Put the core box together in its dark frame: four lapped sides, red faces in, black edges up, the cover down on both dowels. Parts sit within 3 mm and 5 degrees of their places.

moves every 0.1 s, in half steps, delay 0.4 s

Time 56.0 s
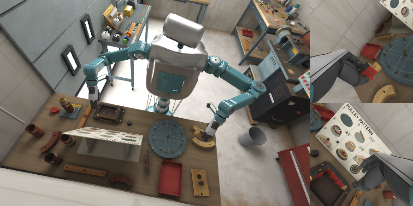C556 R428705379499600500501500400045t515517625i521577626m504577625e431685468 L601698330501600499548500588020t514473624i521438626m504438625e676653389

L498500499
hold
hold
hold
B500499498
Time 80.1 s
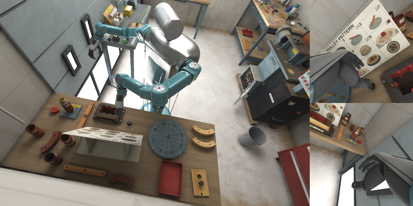C556 R402705490500600501437501423045t515517625i521577626m504577625e462685561 L470711368498600497498503600046t515483625i521423625m504423625e524643359

B488539555
B490532545
B494523533
B497513519
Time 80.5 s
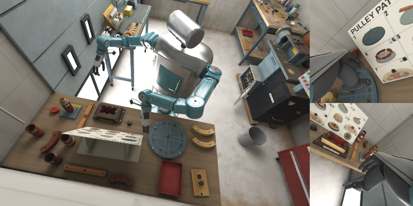C556 R418705451500600501453501412045t515517625i521577626m504577625e464685527 L508711344499600497479502598046t515483625i521423625m504423625e568643344

hold
hold
hold
hold
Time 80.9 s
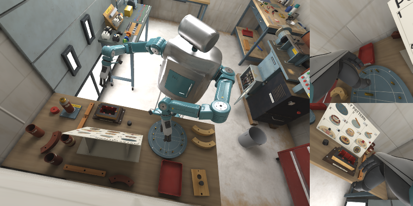C556 R436704423499600501466501406045t515517625i521577626m504577625e469685506 L541711330499600497464502593046t515483625i521423625m504422625e599643340

hold
hold
hold
L520498480500510500500
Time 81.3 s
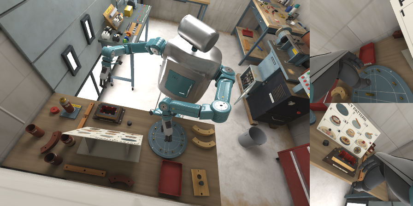C556 R436705422500600500467500406045t515517625i521577626m504577625e469685505 L541711331499600497464503593046t515483625i521423625m504423625e600643340

L546494455500524500500
L569494431502536501500
L583496417503542499500e627478477
L588498412501546498500
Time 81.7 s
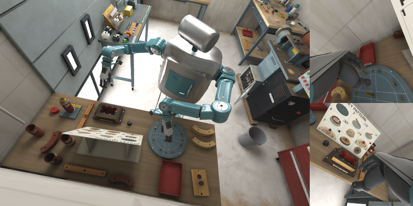C556 R436705422500600500467500406045t515517625i521577626m504577625e469685505 L541711330499600497464503593046t515483625i521423625m504423625e600643340

L589500411500548500500
L590506409500548500500
L592510409501546498500e616508520
L589514411501546498500e593504525
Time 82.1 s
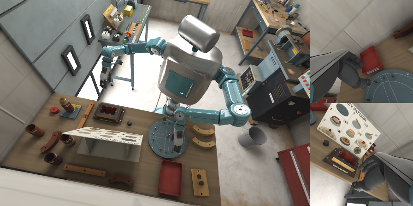C556 R436705422500600500467500406045t515517625i521577626m504577625e470685505 L557710314499600498492502600046t515483625i521423625m504423625e621640335

L586518412500546500500
L583524417500544500500
L578532424501542498500
L568534429500538500500
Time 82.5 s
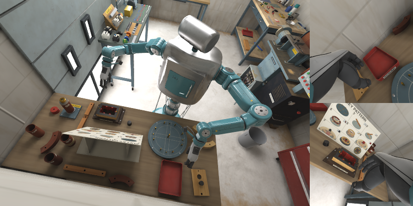C556 R436705422500600500467500406045t515517625i521577626m504577625e469685505 L577712295499600499527501596046t515483625i521423625m504423625e649641337

L561542437498534499500
L554550445498530499500
L537560462498522499500
L521564478498512499500
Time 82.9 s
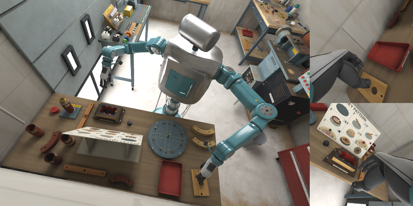C556 R436705422500600500467500406045t515517625i521577626m504577625e470684505 L594717278500600501556500583046t515483625i521423625m504422625e661644341

L510552491498506499500
L501534498
L500516500
hold
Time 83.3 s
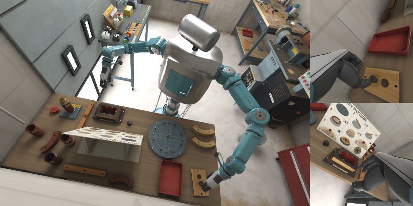C556 R436705422500600501467500406045t515517625i521577626m504577625e470684505 L604729267500600500570500571046t515483625i521423625m504422625e658653340

hold
hold
hold
hold
